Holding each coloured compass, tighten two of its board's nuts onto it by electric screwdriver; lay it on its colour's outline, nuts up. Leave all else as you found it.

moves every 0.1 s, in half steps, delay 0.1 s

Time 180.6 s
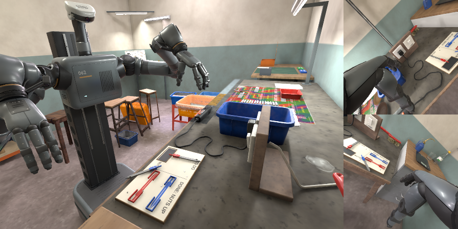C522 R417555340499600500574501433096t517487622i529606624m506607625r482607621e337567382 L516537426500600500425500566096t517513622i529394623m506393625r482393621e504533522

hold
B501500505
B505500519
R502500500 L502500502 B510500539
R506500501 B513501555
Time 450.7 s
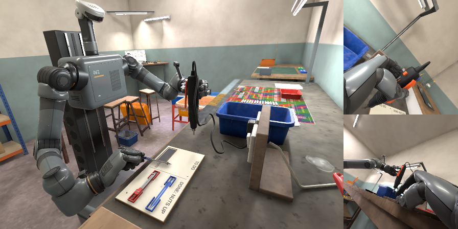C522 R468585373575535557537407509000t516538623i524552625m506545564r486543557e365592405 L516536398470502405405500530041t516482624i526425624m506425625r487461559e487568531

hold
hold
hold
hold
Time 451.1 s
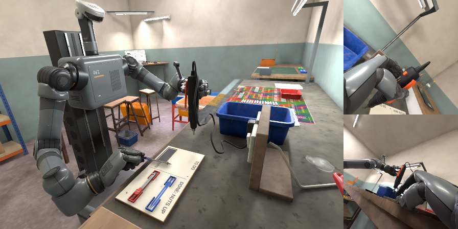C522 R468585373575535557537407509000t516538623i524552625m506545564r486543557e365592405 L516536398470502405405500530041t516482624i526425624m506425625r487461559e487568531

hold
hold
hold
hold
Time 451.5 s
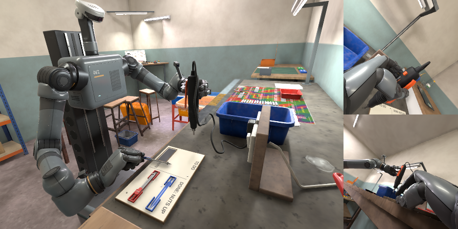C522 R468585373575535557537407509000t516538623i524552625m506545564r486543557e365592405 L516536398470502405405500530041t516482624i526425624m506425625r487461559e487568531

Rt503507498
hold
hold
hold
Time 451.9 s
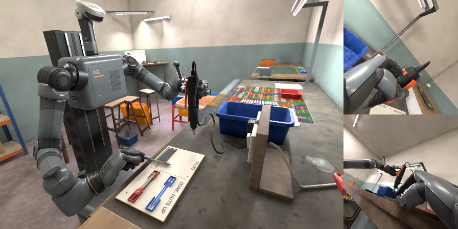C522 R468585373575535557537407509000t517538623i524552625m506545564r486543557e365592405 L516536398470502405405500530041t516482624i526425624m506425625r487461559e487568531

hold
hold
hold
hold
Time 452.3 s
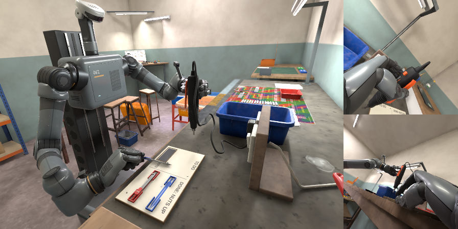C522 R468585373575535557537407509000t517538623i524552625m506545564r486543557e365592405 L516536398470502405405500530041t516482624i526425624m506425625r487461559e487568531

hold
hold
hold
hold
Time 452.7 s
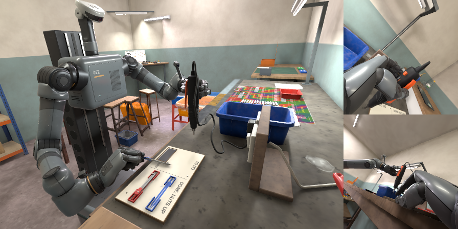C522 R468585373575535557537407509000t517538623i524552625m506545564r486543557e365592405 L516536398470502405405500530041t516482624i526425624m506425625r487461559e487568531

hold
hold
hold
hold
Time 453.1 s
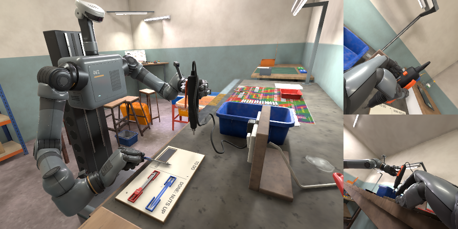C522 R468585373575535557537407509000t517538623i524552625m506545564r486543557e365592405 L516536398470502405405500530041t516482624i526425624m506425625r487461559e487568531

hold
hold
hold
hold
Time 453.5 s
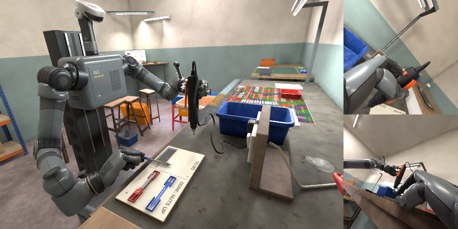C522 R468585373575535557537407509000t517538623i524552625m506545564r486543557e365592405 L516536398470502405405500530041t516482624i526425624m506425625r487461559e487568531

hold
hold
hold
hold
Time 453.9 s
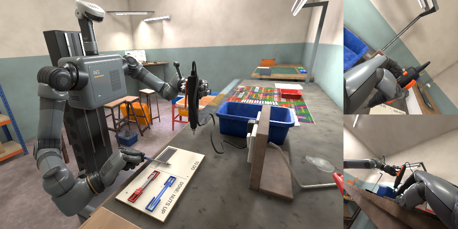C522 R468585373575535557537407509000t517538623i524552625m506545564r486543557e365592405 L516536398470502405405500530041t516482624i526425624m506425625r487461559e487568531

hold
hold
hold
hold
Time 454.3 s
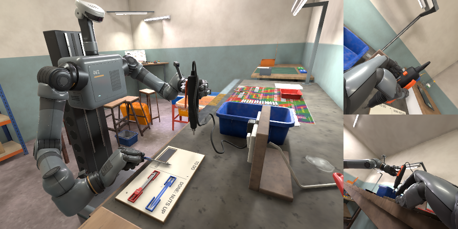C522 R468585373575535557537407509000t517538623i524552625m506545564r486543557e365592405 L516536398470502405405500530041t516482624i526425624m506425625r487461559e487568531

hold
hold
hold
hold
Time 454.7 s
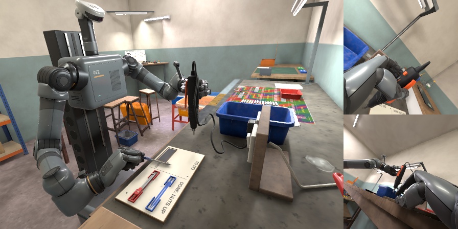C522 R468585373575535557537407509000t517538623i524552625m506545564r486543557e365592405 L516536398470502405405500530041t516482624i526425624m506425625r487461559e487568531

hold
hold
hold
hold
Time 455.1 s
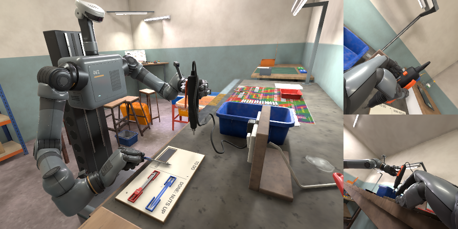C522 R468585373575535557537407509000t517538623i524552625m506545564r486543557e365592405 L516536398470502405405500530041t516482624i526425624m506425625r487461559e487568531

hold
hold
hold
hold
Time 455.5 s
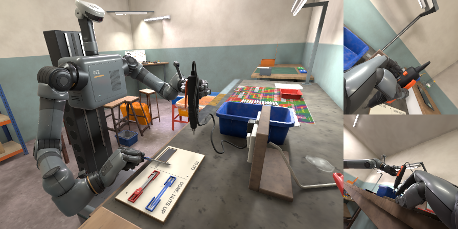C522 R468585373575535557537407509000t517538623i524552625m506545564r486543557e365592405 L516536398470502405405500530041t516482624i526425624m506425625r487461559e487568531

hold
Rt501508498
hold
hold
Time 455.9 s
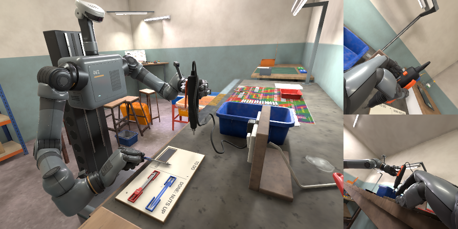C522 R468585373575535557537407509000t517538623i524552625m506545564r486543557e365592405 L516536398470502405405500530041t516482624i526425624m506425625r487461559e487568531

hold
hold
hold
hold
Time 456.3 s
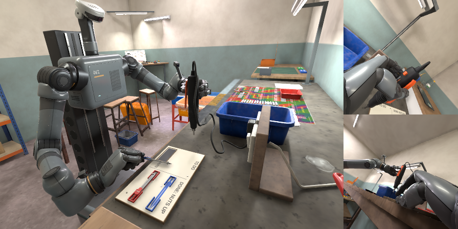C522 R468585373575535557537407509000t516538623i524552625m506545564r486543557e365592405 L516536398470502405405500530041t516482624i526425624m506425625r487461559e487568531

hold
hold
hold
R498500500502502496500
